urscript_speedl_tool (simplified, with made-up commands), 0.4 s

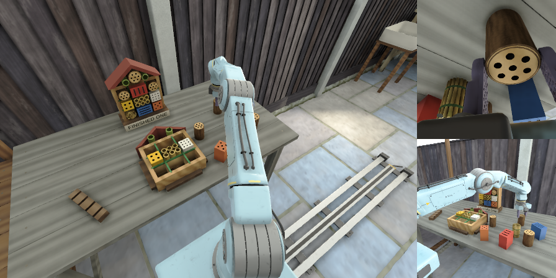R 45 635 829, -1 100 0, 22 0 98, 47. Base. Camera 716, 0 74 67, 100 0 0

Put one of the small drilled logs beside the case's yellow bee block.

speedl(in_tool([0.002, -0.007, -0.143, 0.00, 0.00, 0.00]), a=5)
rq_move(126)
set_base([0.000, 0.000, 0.000])
